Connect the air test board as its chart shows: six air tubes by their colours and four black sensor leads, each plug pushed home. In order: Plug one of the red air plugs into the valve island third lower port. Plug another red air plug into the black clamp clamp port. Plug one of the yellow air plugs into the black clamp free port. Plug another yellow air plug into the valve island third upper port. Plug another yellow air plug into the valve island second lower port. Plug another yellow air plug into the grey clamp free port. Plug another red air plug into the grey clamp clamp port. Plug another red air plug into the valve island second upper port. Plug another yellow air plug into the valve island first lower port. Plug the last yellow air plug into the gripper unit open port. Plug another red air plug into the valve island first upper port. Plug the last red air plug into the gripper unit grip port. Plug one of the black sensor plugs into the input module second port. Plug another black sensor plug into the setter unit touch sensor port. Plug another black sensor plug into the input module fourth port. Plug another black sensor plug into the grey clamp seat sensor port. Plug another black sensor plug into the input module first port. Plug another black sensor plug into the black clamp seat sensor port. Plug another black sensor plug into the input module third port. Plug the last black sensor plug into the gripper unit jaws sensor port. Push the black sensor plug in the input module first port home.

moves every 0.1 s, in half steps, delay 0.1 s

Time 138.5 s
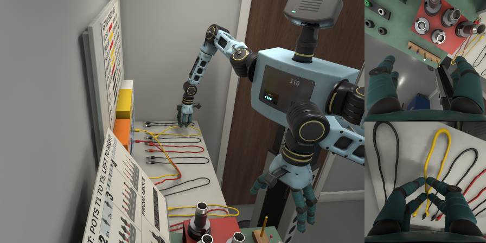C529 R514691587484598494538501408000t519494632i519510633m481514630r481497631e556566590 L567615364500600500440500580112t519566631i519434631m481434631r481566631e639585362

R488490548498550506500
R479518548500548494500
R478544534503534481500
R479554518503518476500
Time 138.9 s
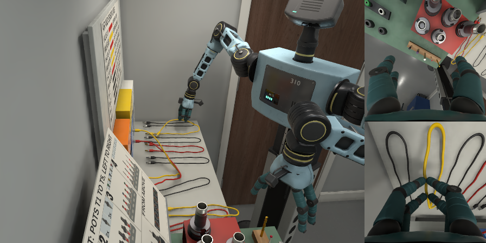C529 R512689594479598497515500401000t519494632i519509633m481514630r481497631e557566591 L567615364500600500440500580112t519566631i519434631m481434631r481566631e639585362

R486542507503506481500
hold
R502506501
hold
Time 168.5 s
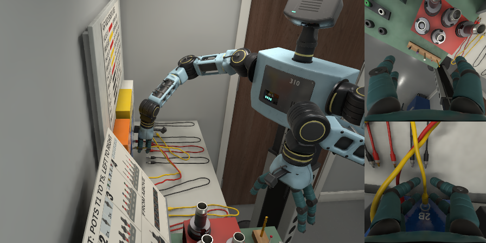C529 R467684509485599508515510402015t519485631i519516631m481516631r481483631e517601562 L567615364500600500440500580112t519566631i519434631m481434631r481566631e639585362

Rt500506500i500495500m500496500r500505500
Rt500506500i500495500m500495500r500505500
Rt500506500i500495500r500500499
Ri500495500m500501500r500499500
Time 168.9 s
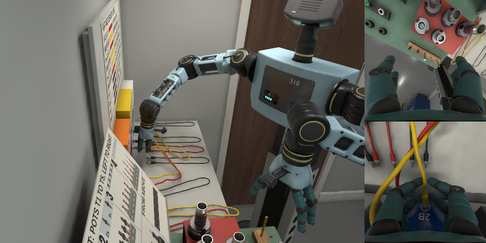C529 R467684509485598508515510402002t519492631i519511631m481513631r481487632e517601562 L567615364500600500440500580112t519566631i519434631m481434631r481566631e639585362

Ri500495500m500501500
Rt500506500i500495500
Ri500494500
Ri500493499r500501500
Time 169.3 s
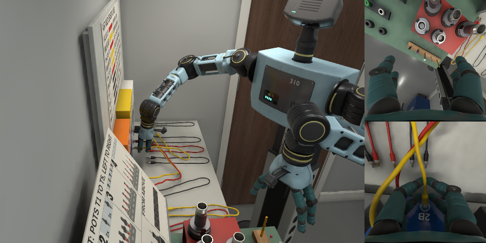C529 R467684509485598508515510402000t519496633i519508632m481513631r481486631e517601562 L567615364500600500440500580112t519566631i519434631m481434631r481566631e639585362

Ri500492499
Rt500509496i500489495m500491497r500508497
Rt500515491i500479488m500481491r500518492
Rt500521487i500470481m500472486r500527486
R502494501501502493500t500522486i500469479m500472484r500527485
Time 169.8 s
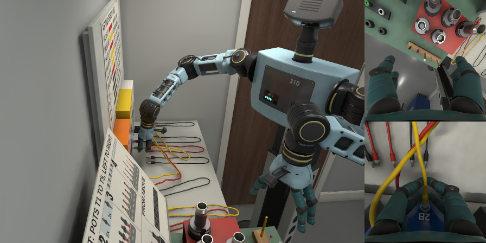C529 R467684509485598508515510402000t519497633i519508633m481511631r481488631e517601562 L567615364500600500440500580112t519566631i519434631m481434631r481566631e639585362

R500492500502504486500
R498490499503506481500
R500488497503506481500
R500490497502504486500
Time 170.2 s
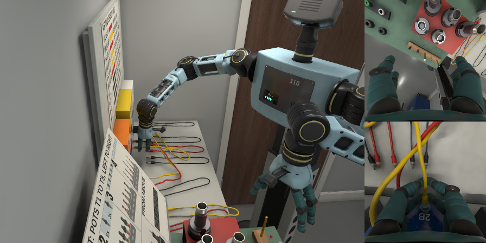C529 R467684509492599509514510402000t519498632i519507633m481510630r481490630e516602560 L567615364500600500440500580112t519566631i519434631m481434631r481566631e639585362

hold
hold
hold
hold
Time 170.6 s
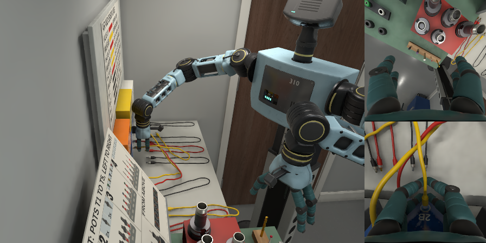C529 R467683509499599510513510401000t519498632i519507633m481509630r481490630e515603558 L567615364500600500440500580112t519566631i519434631m481434631r481566631e639585362

hold
R498494499
R493494499
R490494499
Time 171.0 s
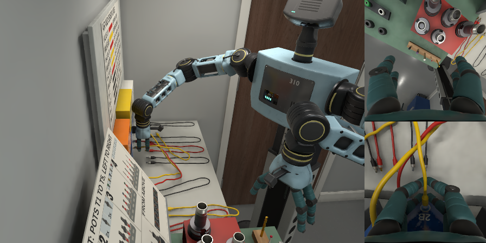C529 R467683509499599510513510401000t519498632i519507633m481509630r481490630e515603558 L567615364500600500440500580112t519566631i519434631m481434631r481566631e639585362

R486494498
R484494497
R481494497
R477494499
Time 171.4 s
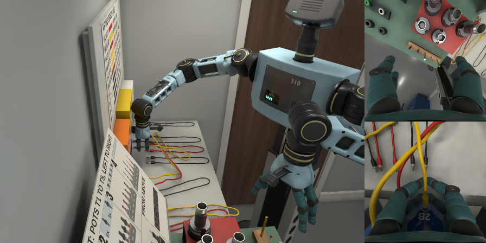C529 R466683509499599511513511401000t519498632i519507633m481509630r481490630e515604557 L567615364500600500440500580112t519566631i519434631m481434631r481566631e639585362

R476494497
R479492497m500475485
hold
hold
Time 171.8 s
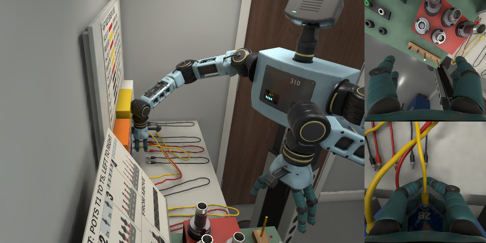C529 R465684509500599511513511401000t519498632i519507633m481508630r481492630e514605556 L567615364500600500440500580112t519566631i519434631m481434631r481566631e639585362

hold
hold
hold
hold
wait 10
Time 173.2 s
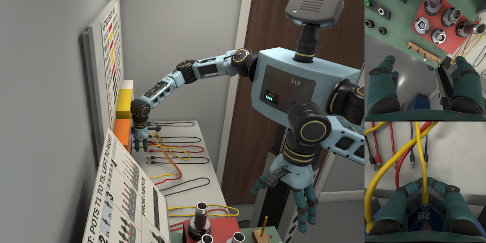C529 R464684509500599511513511401000t519498632i519507633m481508630r481492630e514605555 L567615364500600500440500580112t519566631i519434631m481434631r481566631e639585362

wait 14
R497494500499500502500t500520488i500470480m500477486r500523486
R504500501500500500500t500510493i500480488m500486492r500514492
R506502502t500493498i500500496m500502499r500499499
R506500502t500483499i500512498m500512501r500489501
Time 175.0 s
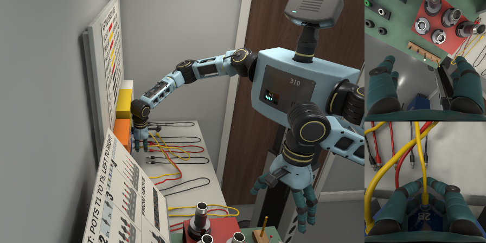C529 R465684509500599511513511401000t519497631i519507632m481507630r481492630e514605556 L567615364500600500440500580112t519566631i519434631m481434631r481566631e639585362

R509494502t500484500i500514500m500514502r500487502
R514490502m500514502r500487502
R514492502m500506501r500494501
hold
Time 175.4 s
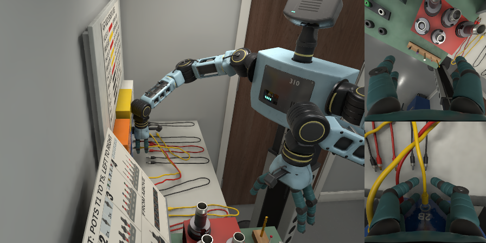C529 R466683509500599511513511401023t519480631i519520631m481521631r481479631e515604557 L567615364500600500440500580112t519566631i519434631m481434631r481566631e639585362

Ri500501500r500501500
hold
R502498501
hold
hold
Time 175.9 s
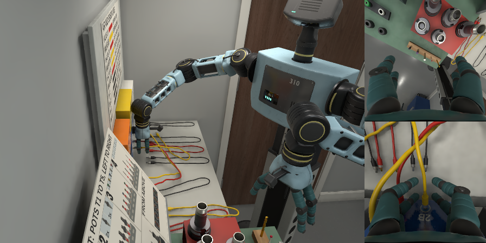C529 R466683509500599511513511401025t519480631i519520631m481521631r481479631e515604557 L567615364500600500440500580112t519566631i519434631m481434631r481566631e639585362

R503494500499500502500
R501492498499500504500
R501492498
hold
hold
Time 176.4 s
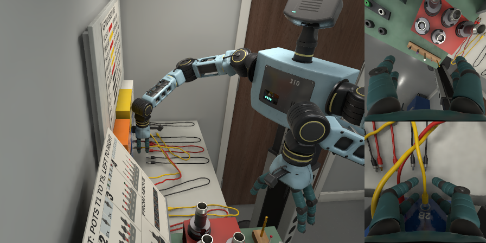C529 R466683509498599510513511401025t519480631i519520631m481521631r481479631e515603558 L567615364500600500440500580112t519566631i519434631m481434631r481566631e639585362

Rt500505500i500494500m500494500r500506500
hold
Rt500505500
Rt500505500i500494500m500494500r500506500
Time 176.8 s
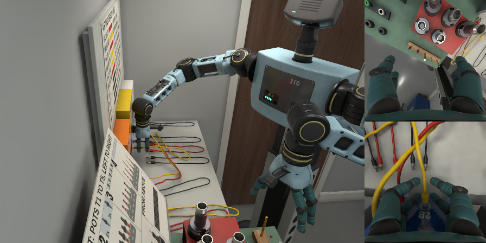C529 R466682509498599510513511401015t519484631i519516631m481516631r481484631e515603558 L567615364500600500440500580112t519566631i519434631m481434631r481566631e639585362

Rt500505500i500494500m500494500r500506500
Rt500505500r500506500
Rt500505500i500494500m500499500r500500499
Rt500505500i500494500r500500499
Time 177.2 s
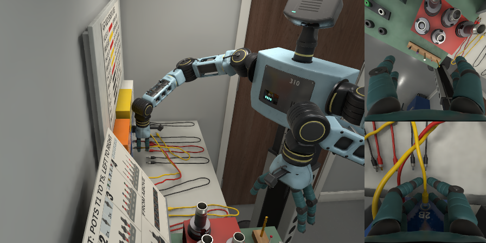C529 R466682509498599510513511401005t519489631i519510631m481513632r481487632e515603558 L567615364500600500440500580112t519566631i519434631m481434631r481566631e639585362

Rt500505500i500494500
Rt500506499i500493499m500499499
Rt500503499i500496498m500497499r500503499
Rt500510495i500485493m500485494r500514495
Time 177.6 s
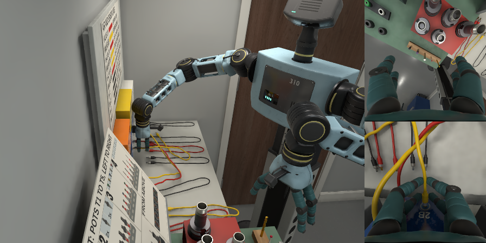C529 R466682509498599510513511401002t519491632i519509633m481514632r481486632e515603558 L567615364500600500440500580112t519566631i519434631m481434631r481566631e639585362

Rt500517491i500475486m500475488r500524489
Rt500522488i500469480m500469483r500530483
hold
hold
R504494501t500519490i500473484m500473485r500526486
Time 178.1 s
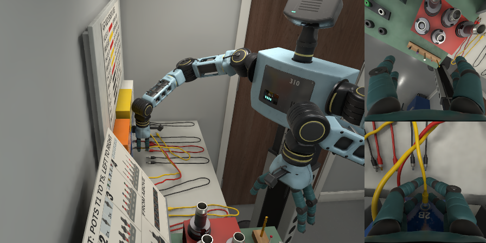C529 R466683509498599510513511401000t519491632i519508632m481512631r481488631e515603558 L567615364500600500440500580112t519566631i519434631m481434631r481566631e639585362

Rt500508495i500487492m500485493r500514493
R504494501t500496498i500503498m500500498r500500498
Rt500505498i500494497m500495498r500505498
Rt500512496i500483493m500483493r500516494
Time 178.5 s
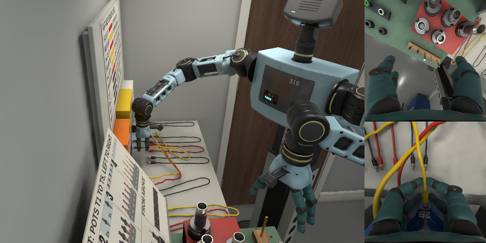C529 R466682509498599510513511401003t519490630i519509630m481513631r481487631e515603558 L567615364500600500440500580112t519566631i519434631m481434631r481566631e639585362

Rt500519492i500473486m500473486r500526487
Rt500520490i500470483m500470483r500529484
hold
Ri500471482
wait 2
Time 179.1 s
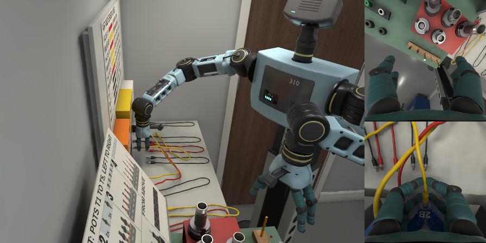C529 R466682509498599510513511401000t519491631i519508631m481512631r481488631e515603559 L567615364500600500440500580112t519566631i519434631m481434631r481566631e639585362

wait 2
R500496500
R497496500
R493496499
R491496498
R489496498
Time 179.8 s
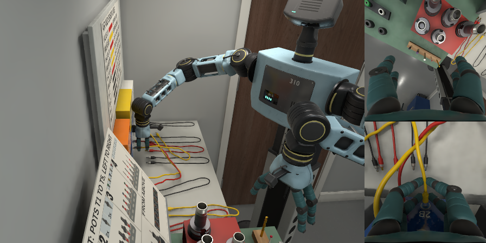C529 R466682509499599511513511401000t519491631i519507631m481512631r481488631e515603558 L567615364500600500440500580112t519566631i519434631m481434631r481566631e639585362

R483498498
R480498498
R480496498
R480496498
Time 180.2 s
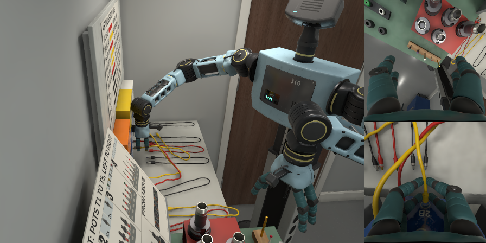C529 R466682509499599511513511401000t519491631i519507631m481512631r481488631e515604557 L567615364500600500440500580112t519566631i519434631m481434631r481566631e639585362

hold
hold
R487496499499500504500
hold
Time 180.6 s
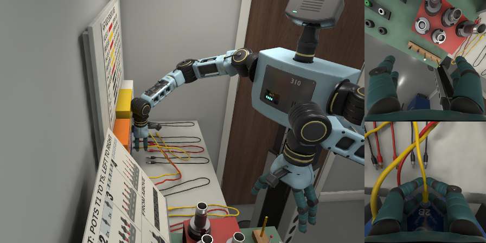C529 R465682509499599511513511401000t519491631i519507631m481512631r481488631e514604556 L567615364500600500440500580112t519566631i519434631m481434631r481566631e639585362

hold
R494496500499500502500i500472483m500471484
R503498500500500500500t500513493i500481489m500479489r500520490
R504498501t500499498i500498497m500495497r500504497
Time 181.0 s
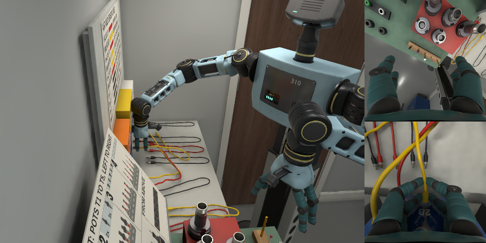C529 R465682509499599511513511401000t519491631i519507631m481512631r481488631e515604556 L567615364500600500440500580112t519566631i519434631m481434631r481566631e639585362

R504496501t500489500i500511500m500507500r500493500
R511484502t500488500i500514500m500509500r500491500
R519466503t500488501i500515501m500510500r500491500
R524440505t500495500i500508500m500506500r500495500
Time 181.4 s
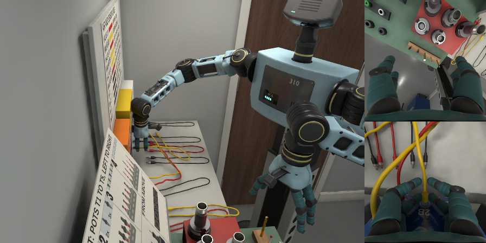C529 R465681509499599511513511401019t519481631i519517631m481518631r481482631e515602558 L566615364500600500440500580112t519566631i519434631m481434631r481566631e639585362

R524416505t500499500i500502500m500502500
R526396507500502500500r500501500
R532388515498506499500m500499500r500501500
R553398536498516499500
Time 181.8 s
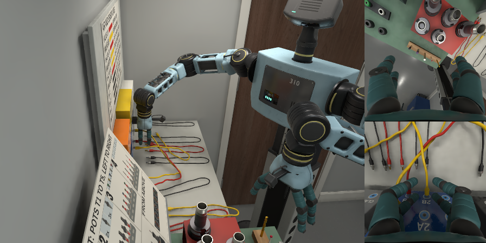C529 R469669509498599511513511401027t519479631i519521631m481521631r481479631e516597563 L567615364500600500440500580112t519566631i519434631m481434631r481566631e639585362

R575418563497530497500
R577442597495550496500
R563462622494566495500
R536478641493580496500e585402561
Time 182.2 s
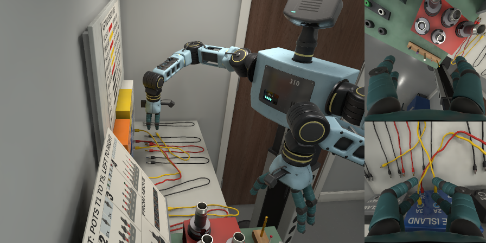C529 R481653521500600508492508401026t519479631i519521631m481521631r481479631e528579578 L567615364500600500440500580112t519566631i519434631m481434631r481566631e639585362

R513488649491586498500e581416544
R497498652492590501500e573434532
R493506651493588502500e561448521
R493528635495580503500e539472513
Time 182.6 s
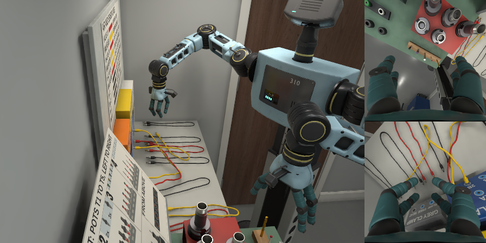C529 R483652543504600503451504413026t519479631i519521631m481521631r481480631e538568584 L567615364500600500440500580112t519566631i519434631m481434631r481566631e639585362

R495550615495566503500
R497574582497548503500
R497590556500530503500
R501600533502516501500
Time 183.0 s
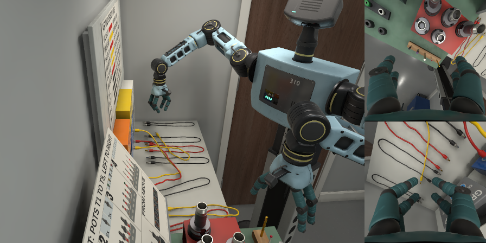C529 R482659563502600498420501441026t519479631i519521631m481521631r481480631e543565585 L567615364500600500440500580112t519566631i519434631m481434631r481566631e639585362

R501602520502510501500
R502600515502506501500
R502600513500506503500
R502600513500506503500
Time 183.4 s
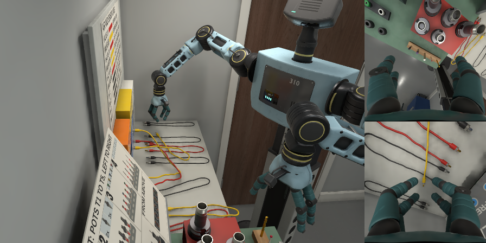C529 R481679569502600498414501449026t519479631i519521631m481521631r481480631e535574583 L567615364500600500440500580112t519566631i519434631m481434631r481566631e639585362

R502596510
R502568507502502501500
hold
R504510498
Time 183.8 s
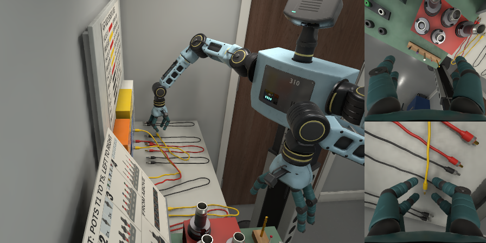C529 R481693571502600497413500451026t519479631i519521631m481521631r481480631e530581580 L567615364500600500440500580112t519566631i519434631m481434631r481566631e639585362

hold
hold
hold
hold
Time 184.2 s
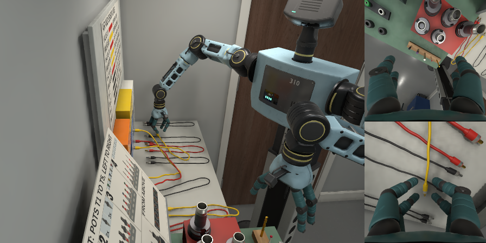C529 R481694571501600498413500451026t519479631i519521631m481521631r481480631e530581580 L567615364500600500440500580112t519566631i519434631m481434631r481566631e639585362

R504522501500506500500
R509542502500512500500
R510552501500512500500
R506548500499508502500
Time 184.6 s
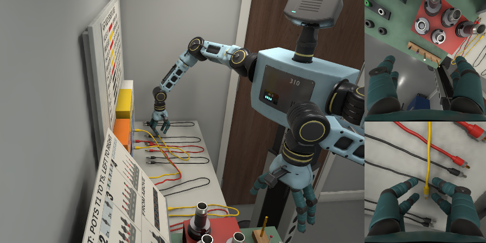C529 R482700571502600498411500455026t519479631i519521631m481521631r481480631e528585578 L567615364500600500440500580112t519566631i519434631m481434631r481566631e639585362

R504540501
R503534500
R504522498
hold
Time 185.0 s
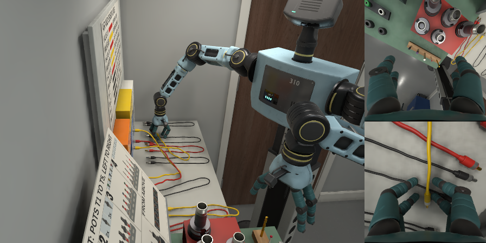C529 R482705571501600497410500457026t519479631i519521631m481520631r481479631e527589577 L567615364500600500440500580112t519566631i519434631m481434631r481566631e639585362

R503510500500500500500
hold
Rm500500501r500499501
Rt500501500i500498500m500499500r500501501
